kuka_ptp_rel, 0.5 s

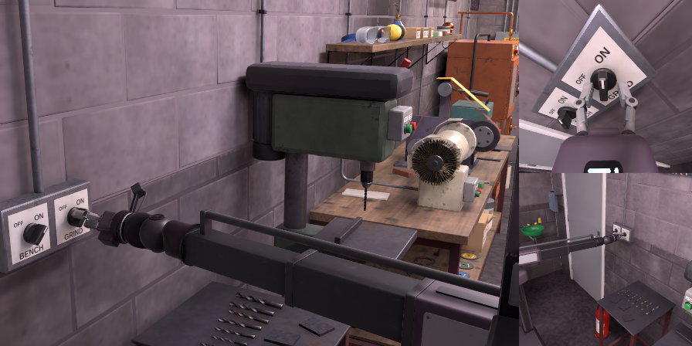R joints -80 191 217 87 -10 -43, 211 1069 1212, 0 100 -1, 72 -1 -70, 35. Torso joints 714. Camera -740 179 1641, 87 43 -25, 44 -90 1

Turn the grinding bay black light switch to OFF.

PTP_REL {A1 0.01, A2 0.4, A3 0.4, A4 -1.18, A5 -0.01, A6 1.21}
GRIP(0.4)
